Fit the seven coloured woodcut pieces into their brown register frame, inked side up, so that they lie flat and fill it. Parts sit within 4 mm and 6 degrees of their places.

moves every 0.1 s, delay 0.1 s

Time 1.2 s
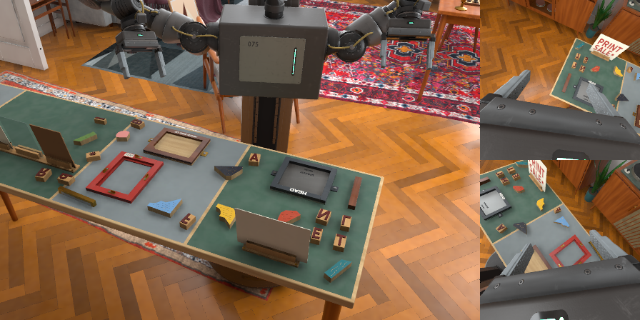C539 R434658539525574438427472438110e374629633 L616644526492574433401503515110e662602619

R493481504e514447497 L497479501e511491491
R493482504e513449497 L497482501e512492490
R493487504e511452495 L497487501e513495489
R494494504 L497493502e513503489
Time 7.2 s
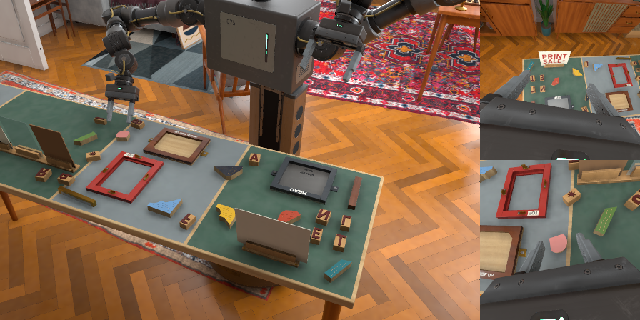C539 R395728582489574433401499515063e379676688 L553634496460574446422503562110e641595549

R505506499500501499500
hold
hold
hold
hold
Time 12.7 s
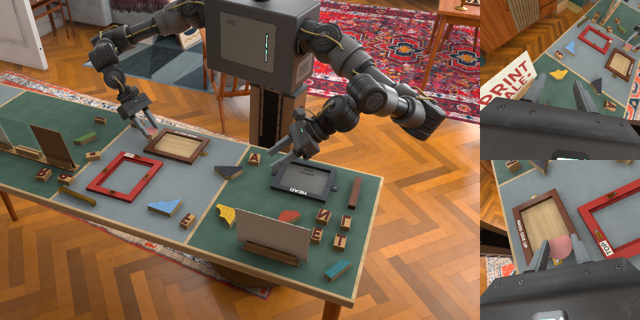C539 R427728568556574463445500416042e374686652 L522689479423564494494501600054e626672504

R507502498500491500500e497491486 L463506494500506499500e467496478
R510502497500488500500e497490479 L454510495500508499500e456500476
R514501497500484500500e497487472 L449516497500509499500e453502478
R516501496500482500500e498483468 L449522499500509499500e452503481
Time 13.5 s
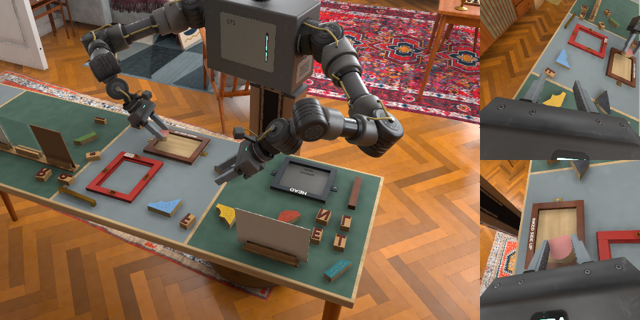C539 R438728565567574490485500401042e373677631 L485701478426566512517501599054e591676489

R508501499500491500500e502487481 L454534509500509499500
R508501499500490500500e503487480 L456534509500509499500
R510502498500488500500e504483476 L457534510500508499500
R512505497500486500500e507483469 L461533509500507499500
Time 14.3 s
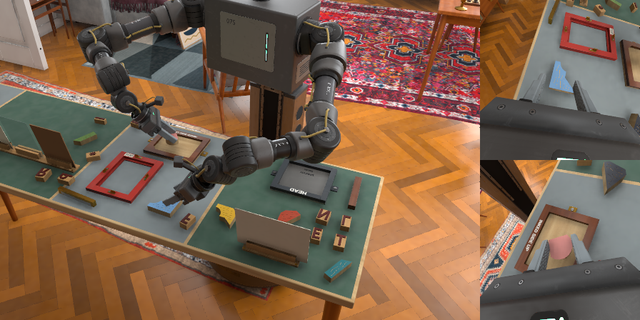C539 R446730563566574513520500402042e378668611 L451727484433568529539499592054e553682491

R501502500 L490509503500502500500
hold
R501501500 L499503500
hold
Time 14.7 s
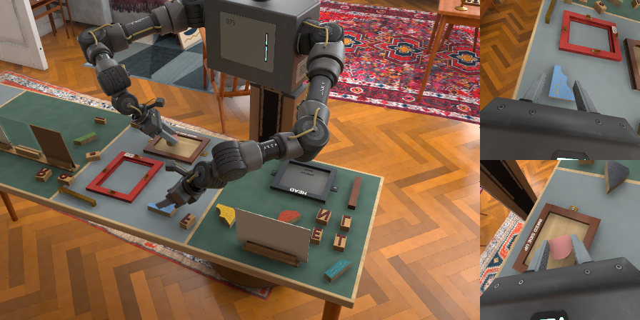C539 R446731563566574514520500402042e378668610 L446730486434568531542500591054e547682492

hold
hold
hold
hold
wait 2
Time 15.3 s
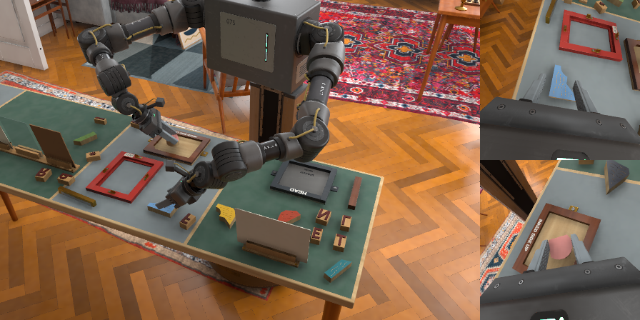C539 R447731563566574514520500402042e378668610 L446730486433568531542500591054e547682492

hold
R500502500500499501500 L495505503
R500503501e499490497 L490509506
R500506500e499490498 L487515507
R499509500e500496499 L487518507
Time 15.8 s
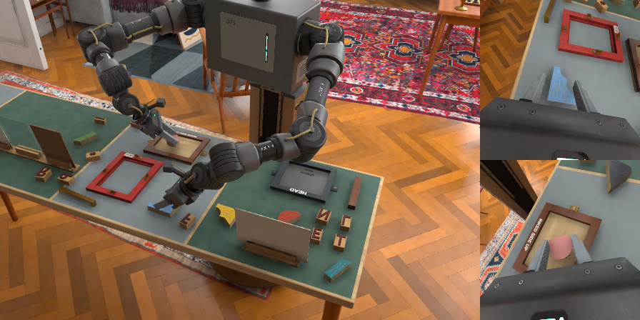C539 R447732563565574514521500402042e378667610 L444733487434568531542500591054e545683493

R499511500e500499499 L492517505
R500511500e500500499 L497513502
R500510501e500502499 L500508499
R500508500e501503499 L500502499
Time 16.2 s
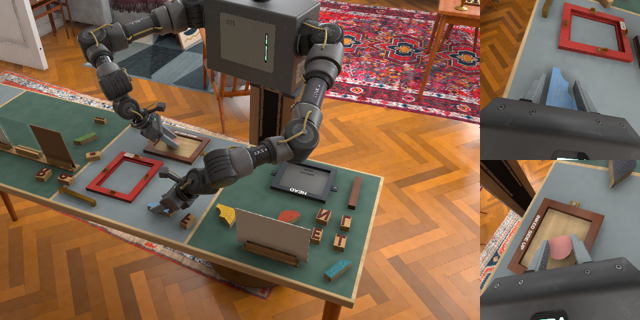C539 R446736563565574514521500402042e378667609 L441739489434568531542500591054e542686495

hold
R500503500
hold
R500501500500499500510 L500501500500500500476
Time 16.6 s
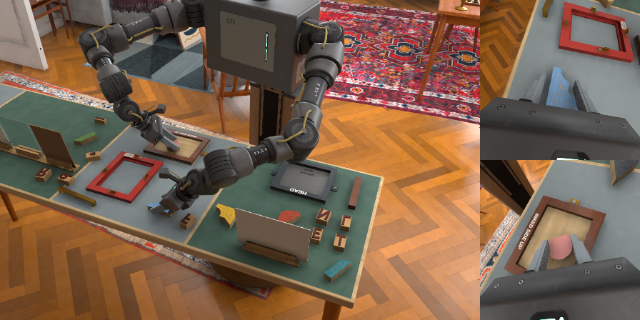C539 R446737563565574514521500402042e379668609 L441739489433568531542500591054e542686495

hold
hold
hold
hold
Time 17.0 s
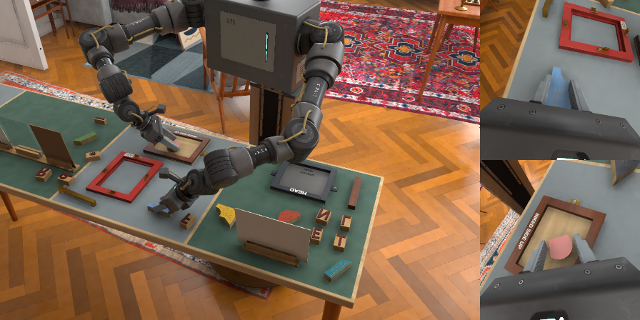C539 R446737563565574515522500402052e379668609 L441739489433568531542500591035e542686495

hold
R500498500 L500497500500500500494
R500492500 L500491500
R498483500500503500497 L501482504
R495476501500507500500 L502473511
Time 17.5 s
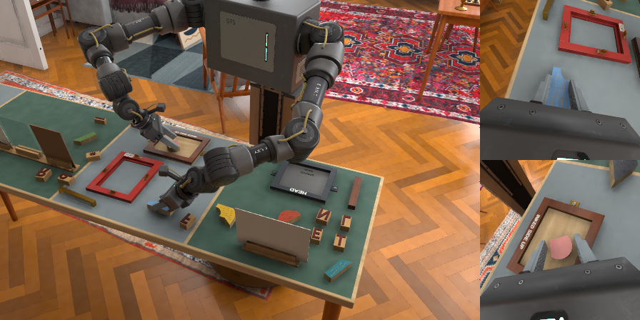C539 R446735563565574515522500402052e379667609 L441736489434568531542500591034e542685495

R490477502500511500500 L503474525
R486486502500515500500 L504486542500500500500
R482494502500518499497 L505497552500499500500
R482500502500519499500 L505500554
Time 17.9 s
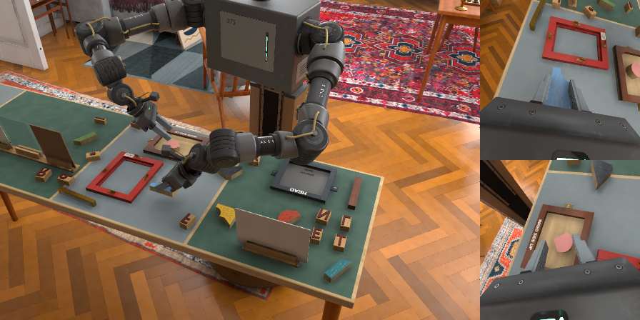C539 R442726564566575502503500400046e374664618 L442728502433568530541500591034e547686494

R482502502500519499500 L506501554
R482502502500519500500 L506501554501499500500
R482502502500519500496 L506501553
R481502501499519500500 L506502554
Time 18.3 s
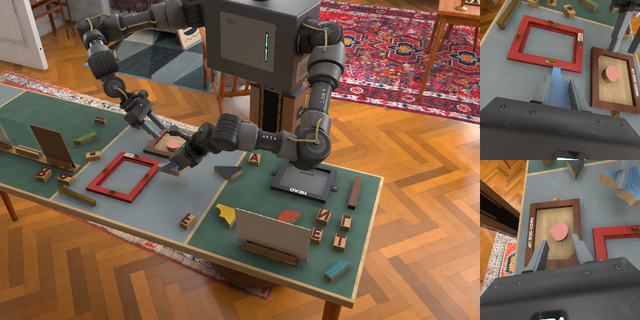C539 R434727565565574484475500403042e370666633 L445728525433568529539500592034e551694496

R480503502499519499500 L505502552500500500500
R480503502500519499500 L505502550500499500500e485512511
R481502502500518500500 L504503542
R481502502500518500500 L504505534
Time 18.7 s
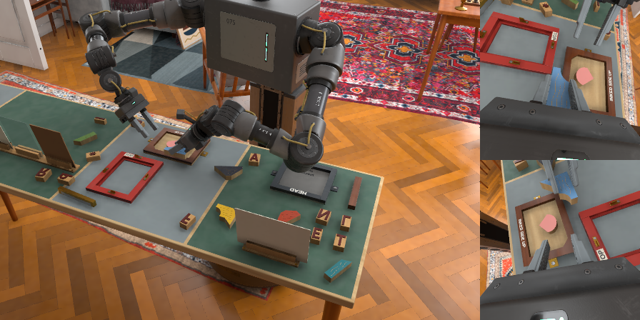C539 R425727565558574466449500414042e369667647 L448728547432568528538500592034e547700501

R484502502499515500500 L503507522
R488502501499512500500 L502508513
R491502501500509500500 L500507505
R490502501500509500500 L500504501
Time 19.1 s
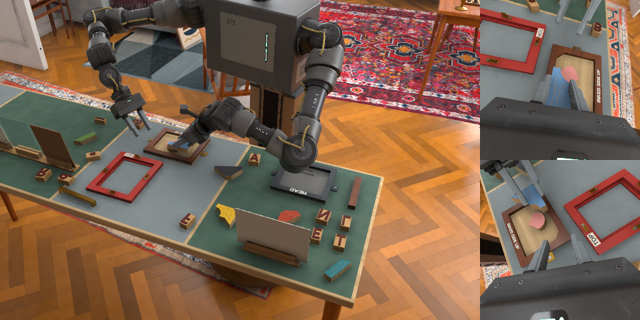C539 R419727566550573454432500427042e369668657 L449730555432568528538500592034e545705505

R488502501500511500500
R484502502500515500500
R481502503500518500500
R479502503499519500500
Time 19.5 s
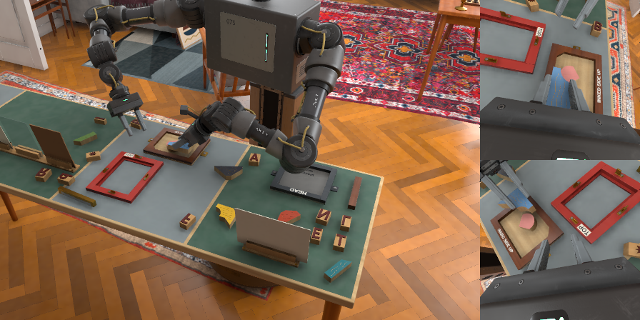C539 R413728567540573445419500441042e370667663 L449731556433568528538500592034e545705505

R479502503499519500500
R479503504500519500500
R480502504500518500500
R481502503499517500500
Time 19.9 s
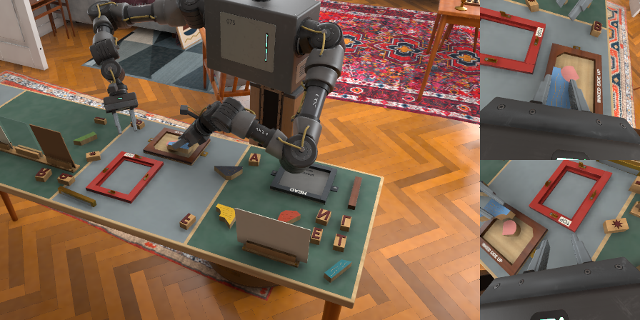C539 R404728568524573436406500466042e371666671 L449731556433568528538500592034e545705505

R484502503499514500500e501492509
R489502502500510500500e500494505
R490502502500509500500
R489502503500510500500
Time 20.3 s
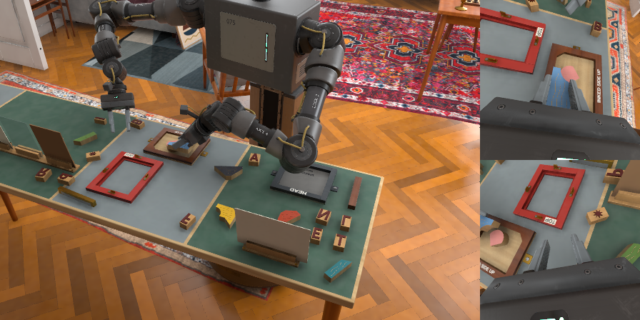C539 R398729569511573432401500484042e372665675 L449731556433568528538500592034e545705505

R485502503500513500500
R481502504500517500500
R479503505500519500500
R479503505499519500500
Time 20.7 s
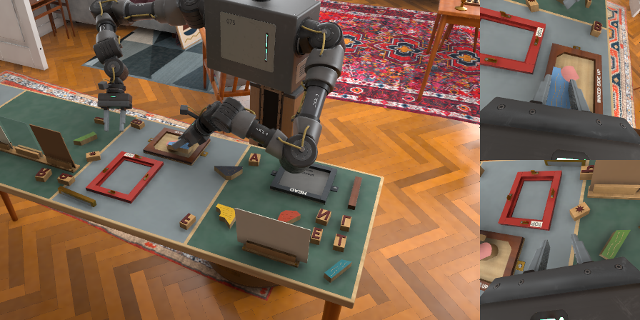C539 R391729571496573431400500506042e372665676 L449731556433568528538500592034e545705505

R479502505499519501500
R479502506500519501500
R479502506500518500500
R479503506500518500500
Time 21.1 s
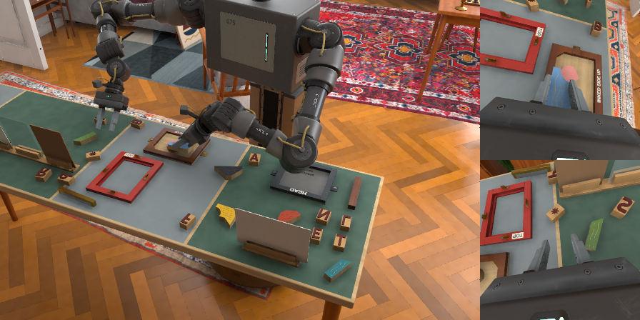C539 R382730573477572435406500533042e373665677 L449731556433568528538500592034e545705505

R479503506500519500500
R479503506500519500500
R479503507500518501500
R481503507500517501500
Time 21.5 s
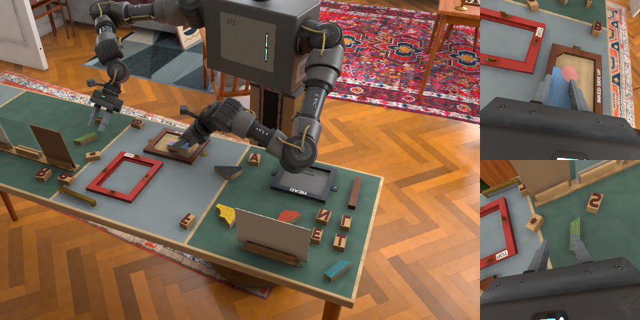C539 R372730576460572443418501558042e372666673 L449731555433568528538500592034e545705505

R485502506500514500500
R489502504500510500500e497494485
R493502502500506501500e497494489
R497502501500503501500e498497494
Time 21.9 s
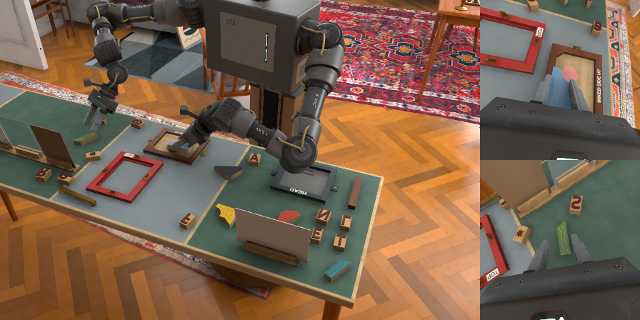C539 R367730578450572451430500572042e370666667 L449731555433568528538500592034e545705505

Re499498497
hold
hold
hold
R495505497 L500503500
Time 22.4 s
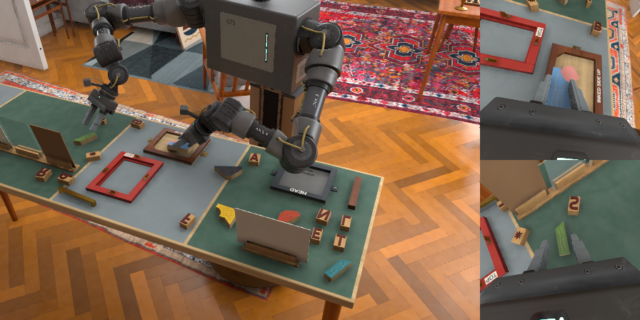C539 R367731578449571452431500573042e370666666 L449731556433568528538500592034e545705505

R491509494500500499500 L500504501
R490515493 L500506501
R491519493500501500500 L500508500
R494518496 L500508501
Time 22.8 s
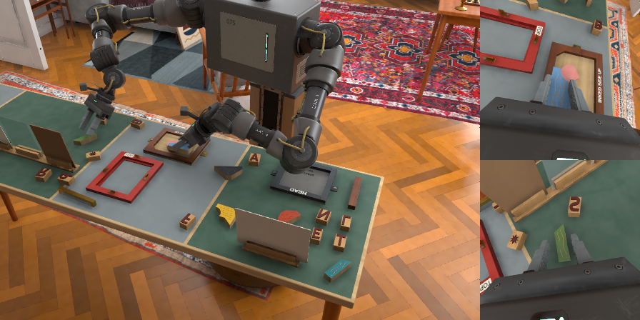C539 R363735576450572452432500573042e370667666 L449732556433568528539500592034e545706505

R498512499500500500500 L500507502
R500506500 L500507502
R500503501 L500508501
L500508500
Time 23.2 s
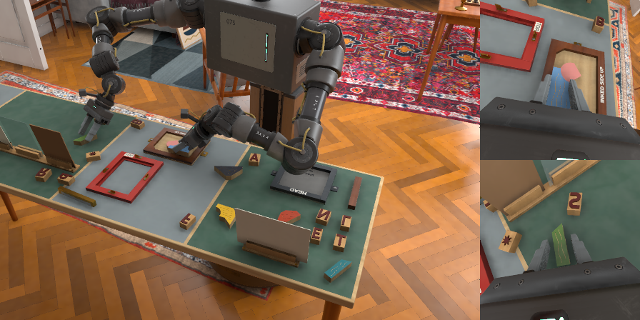C539 R362739575449572453432500573042e371670665 L449735556433568528538500592034e546708507

L500508500
L501505499
hold
hold
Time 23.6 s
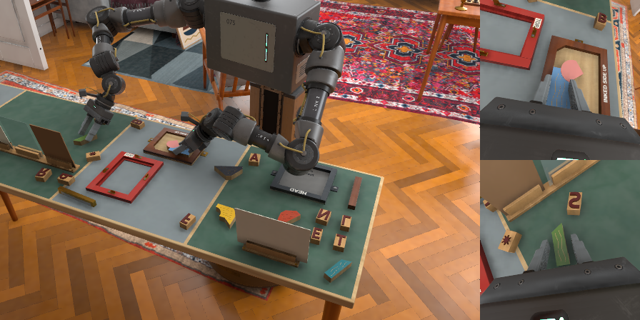C539 R362739575449572453432500573042e371670666 L449737556432568528539500592034e547710508

hold
R500501500500500500475 L500502499500500500510
L500502499500500500509
hold
hold
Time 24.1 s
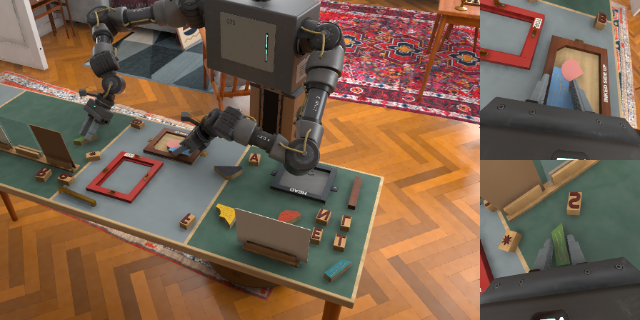C539 R362739575449572453432500573023e371670666 L449737556432568528539500592044e547710508

R500502500 L500501500
hold
R500499500500500500494 L500498500
R500492500 L500492500
R503483500500498500500 L502482497
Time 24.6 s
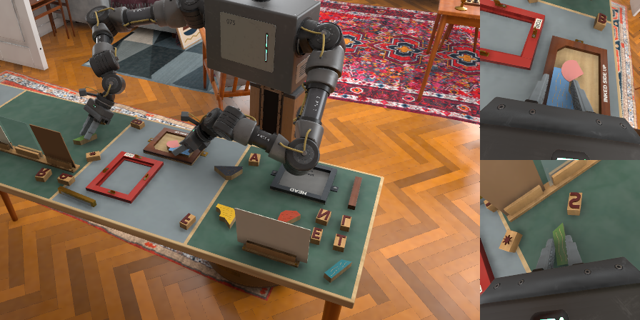C539 R362738575449572453432500573022e371670665 L449737556433568528538500592043e547710507

R509475500500493500500 L506471490500500499500
R516476499500488500500 L511471478
R522485499500484500500 L517481467499500498500
R527495498500482500500 L519491464
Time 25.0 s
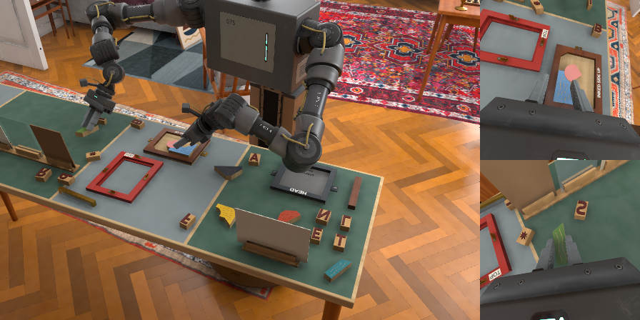C539 R367728575456572447423500564022e370665668 L452726549433569528538500592043e547701501

R528500499500481500500 L516496468499500499500
R527501499500480500500 L511499477499500499500
R527501500499480500500 L507500486
R527502500499481500500 L504500493
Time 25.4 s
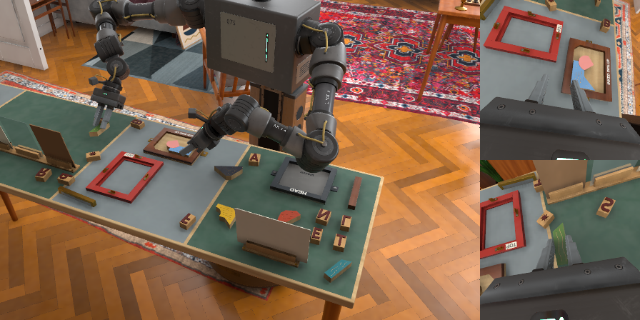C539 R379727574472572437408499540022e372664675 L458723537434571527538500592043e556695496

R528502500500481499500 L501501496
R525501500500482499500
R520501500500486500500
R516502501500489500500
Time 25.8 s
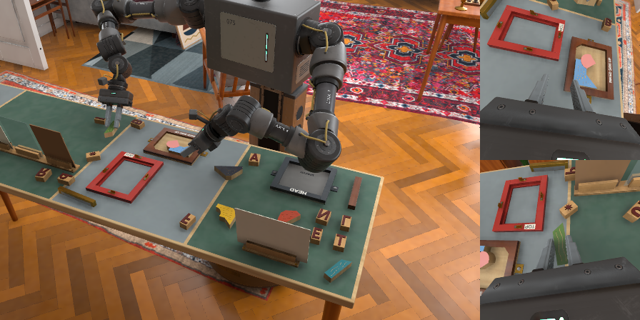C539 R390727574490572431401500514022e373664679 L459723536435571527538500592043e558695495

R512502501500492500500
R512501501500491500500
R518501501500487500500
R524502501500484500500
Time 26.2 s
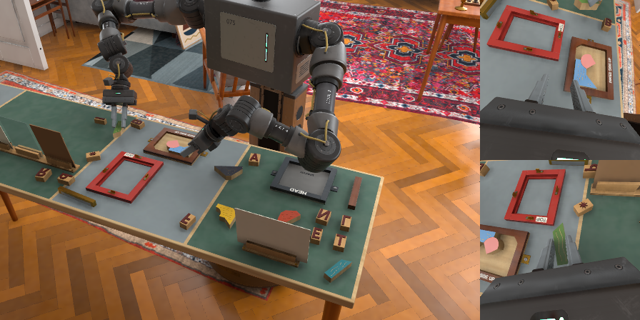C539 R396727575500572431400500499022e373664680 L459723536435571527538500592043e557695495

R527502501500482500500
R527501501500481499500
R527501502500481499500
R523501502500484500500
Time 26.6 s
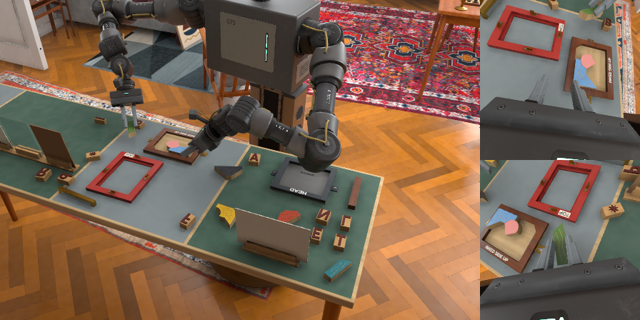C539 R408728575519572433404500473022e373664679 L459723536435571527538500592043e557695495

R517501501500489500500
R512501501500491500500
R511501501500491500500
R516501501500489500500
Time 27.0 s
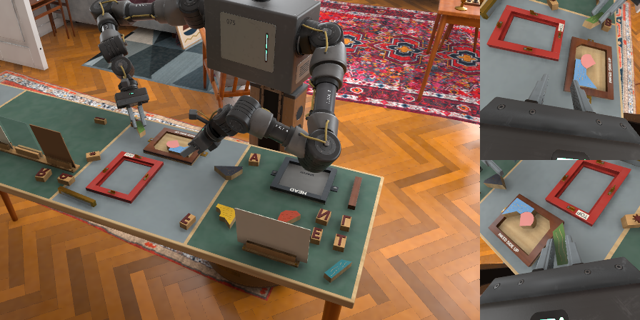C539 R415728576530572437410500456022e372665676 L459723536435571527538500592043e557695495

R522501502500485500500e497499487
R526501503500482500500e496499485
R527501503500481499500e496500483
R526502503500482499500
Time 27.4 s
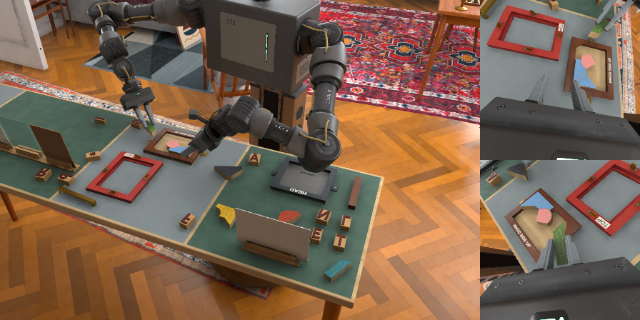C539 R424728577544572446422500437022e371666672 L459723536435571527538500592043e557695495

R524502503500483500500
R519501503500486500500
R513501502500490500500
R511501501500492500500
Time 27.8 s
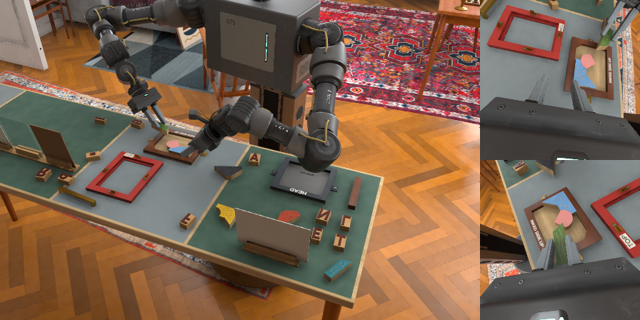C539 R434728578555571457439500421022e370668664 L459723536435571527538500592043e557695495

R514502502500490500500
R518503503500487500500
R521505503500485500500
R518506502500488500500
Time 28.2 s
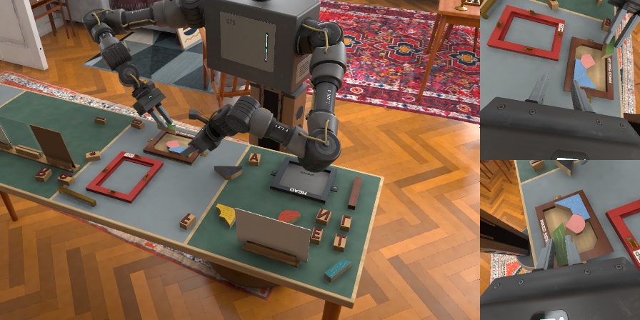C539 R440728579562571467453500412022e370669658 L459723536435571527538500592043e557695495

R511507501500492500500
R505506501
R501504501500499500500
hold
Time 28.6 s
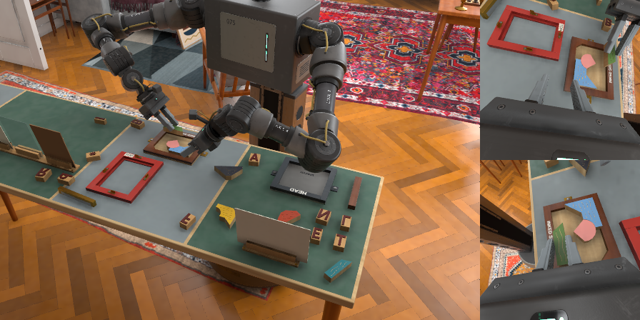C539 R444731579565571473462500408022e370672651 L459723536435571527538500592043e557695495

R500502500
hold
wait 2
R500502500
R500504500501500501500
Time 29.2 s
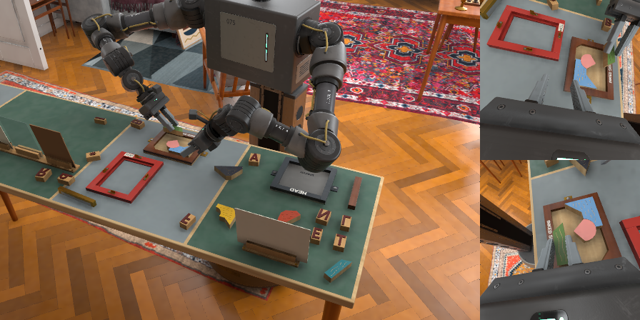C539 R444731579565572473462500408022e370672651 L459723536435571527538500592043e557695495

R500507500
R500509500
R500511500
R500511500
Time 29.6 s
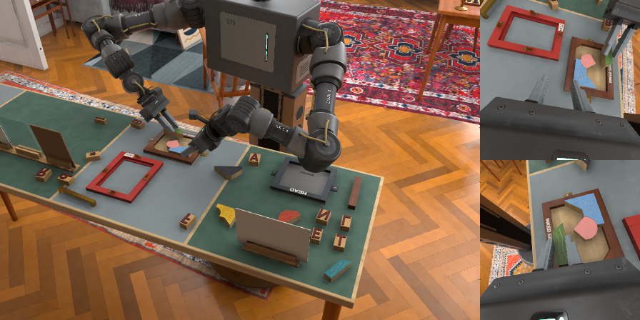C539 R444734579564572474462500408022e370673651 L459723536435571527538500592043e557695495

R500510500
R500508501
R499505503
R497503504
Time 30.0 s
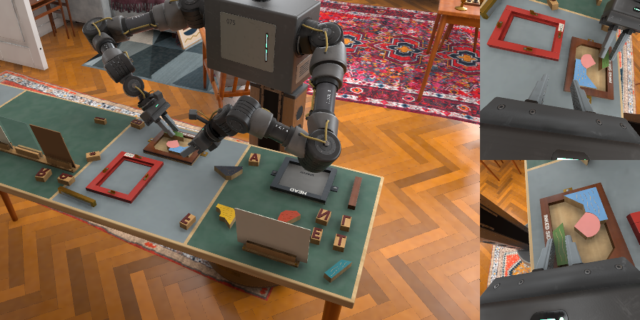C539 R444737579564572474462500408022e371675651 L459723536435571527538500592043e557695495

R498502504
R499502502500499500510
L500501500
hold
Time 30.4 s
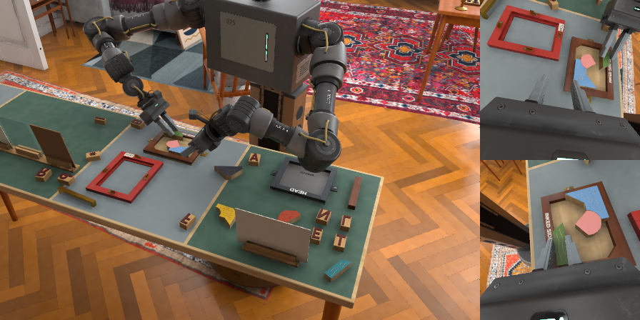C539 R444737580564572474463500407022e371675652 L459723536435571527538500592043e557695495

hold
R500500500
R500494500
R500486498500501500506
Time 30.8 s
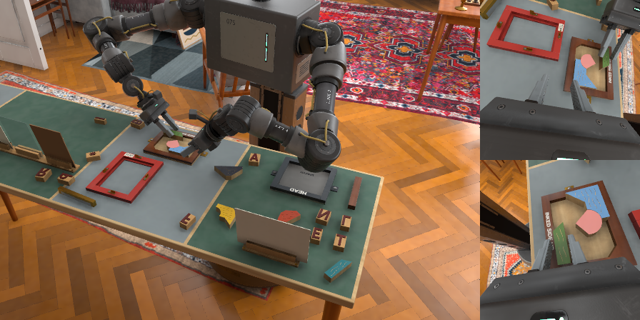C539 R444737581564572474463500407032e371675652 L459723536435571527538500592043e557695495

R499476490500504500500
R499470481500507500514
R498476467499511499500e498487482
R497487457499514499509
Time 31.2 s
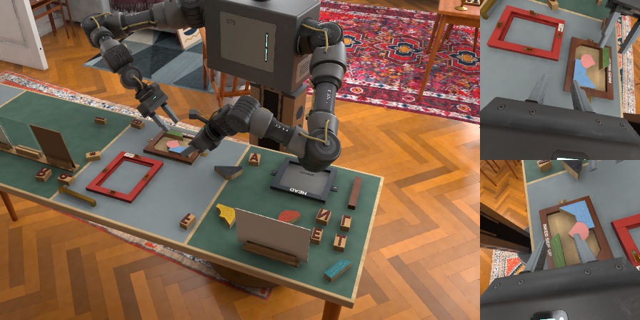C539 R443726575562572469456500410052e370671651 L459723536435571527538500592043e557695495

R496494459500514499500
R497497468500512499503
R498499480499508500500
R499500488499505500500
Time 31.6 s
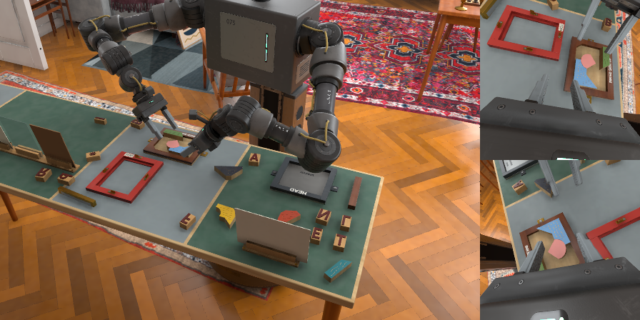C539 R442723559556571458440500420064e370670641 L459723536435571527538500592043e557695495

hold
R500501498
hold
hold
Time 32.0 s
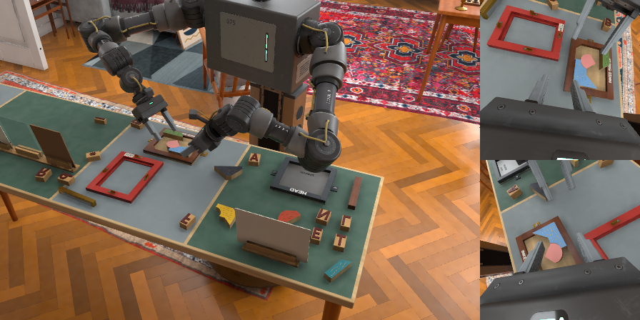C539 R441723557555571456437500422064e370671640 L459723536435571527538500592043e557695495

hold
B496500500
B483500500
B469500500
B460500500
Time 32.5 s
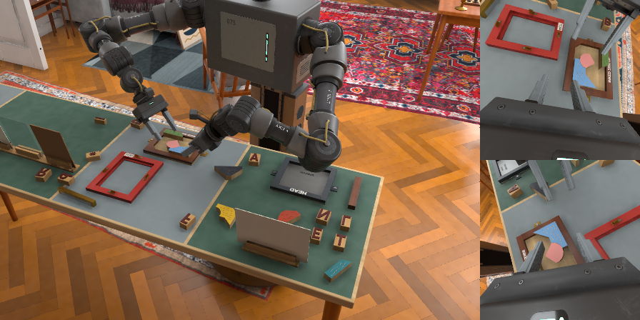C539 R442724558555571456437500422064e372671642 L460724537435571527538500592043e559695498

B462500500
B473500500
B489500503
B499500514
